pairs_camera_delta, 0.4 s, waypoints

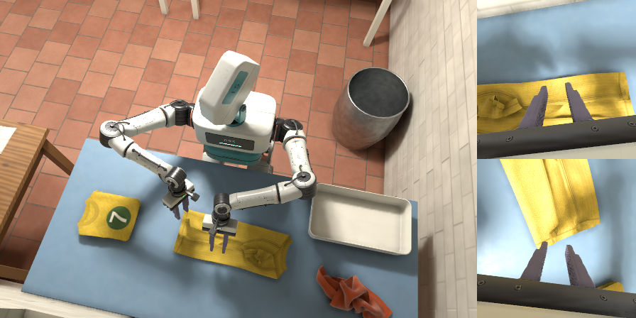R -242 228 1493, -5 62 78, -64 58 -50, 38. L -83 361 1417, -9 78 62, -98 -18 7, 38. Base. Camera 1536, 1 -41 -91

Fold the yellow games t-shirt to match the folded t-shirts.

R: position x=+11 y=-9 z=+7 rotation rx=-6.6 ry=+18.4 rz=+20.5 | L: position x=-75 y=-4 z=+9 rotation rx=+1.0 ry=+0.1 rz=-0.1
